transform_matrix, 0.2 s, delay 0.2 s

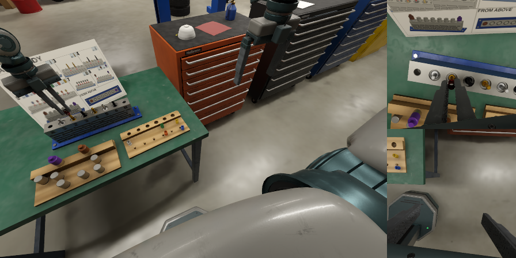R 454 -396 287, 0 0 -100, 0 -100 0, 128. L 711 298 151, 0 0 -100, 42 -91 0, 14. Base. Camera 123 -29 581, 55 -23 -80, -39 -92 0
right matrix: 1.000 0.000 -0.002 0.454 0.000 -1.000 0.002 -0.396 -0.002 -0.002 -1.000 0.287; gripper: 0.128
left matrix: 0.905 0.425 -0.002 0.711 0.425 -0.905 0.002 0.298 -0.001 -0.003 -1.000 0.151; gripper: 0.014
base: 0.000 0.000 0.000

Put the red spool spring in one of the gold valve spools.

left matrix: 0.905 0.425 -0.002 0.710 0.425 -0.905 0.002 0.297 -0.001 -0.003 -1.000 0.135; gripper: 0.000
